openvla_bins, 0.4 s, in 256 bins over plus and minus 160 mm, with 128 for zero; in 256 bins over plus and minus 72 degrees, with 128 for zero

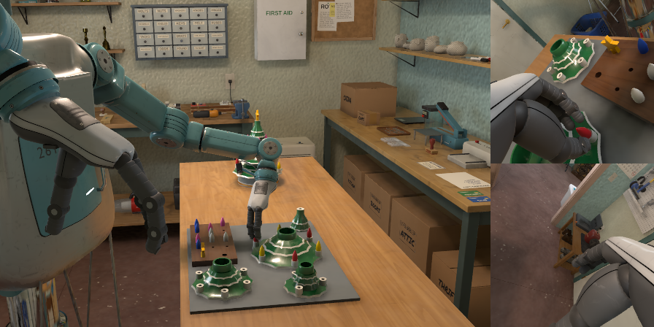R -143 67 526, 2 96 27, 96 6 -27, 96, tips 15 -12 123, 21 106 124, 4 106 125. L 31 184 1400, 0 96 28, 18 -28 94, 20, tips 15 -30 124, 24 -64 125, 6 -65 125. Base. Camera 619, -2 -96 -28

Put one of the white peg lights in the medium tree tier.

128 128 128 128 128 128 255 128 128 128 128 128 128 128 128 128 93 110 128 128 149 133 54 128 128 128 128 128 128 128 128 128 128 128 128
